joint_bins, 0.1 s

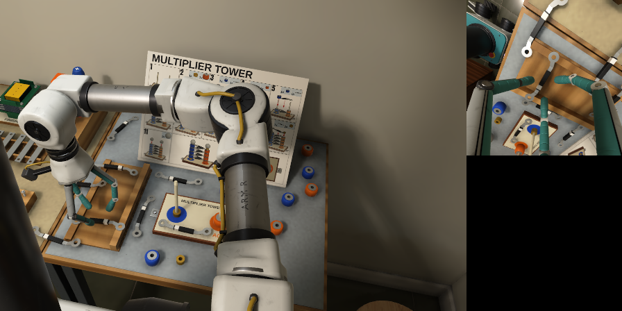R joints 106 -6 -102 84 -79 87 -93, 413 178 56, 0 -15 -99, 100 0 0, 44, tips 0 -28 199, 24 14 200, -25 14 200. Torso joints 267. Base. Camera -75 -163 870, 67 5 -74, 17 -98 9

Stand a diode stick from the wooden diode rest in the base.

126 127 126 125 128 128 126 57 128 130 129 126 126 128 130 126 128 128 128 128 128
